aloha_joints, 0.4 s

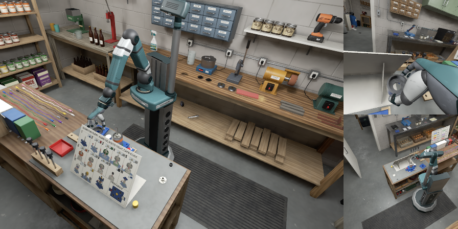R joints -14 17 132 -15 41, 544 155 215, 15 45 -88, 95 -30 1, 35, tips 15 13 124, 15 82 125, 6 44 63. Torso joints 675. Base. Camera 857 1003 1008, -60 -52 -61, -70 70 9
[-0.244, 0.300, 2.299, -0.253, 0.719, 0.36, 0.015, 0.013, 0.124, 0.015, 0.082, 0.125, 0.006, 0.044, 0.063, 0.675, 0.000, 0.000, 0.000]

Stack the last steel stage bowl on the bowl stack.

[-0.386, 0.063, 2.397, -0.108, 0.729, 0.21, 0.016, 0.024, 0.123, 0.016, 0.071, 0.124, 0.006, 0.044, 0.063, 0.675, 0.000, 0.000, 0.000]
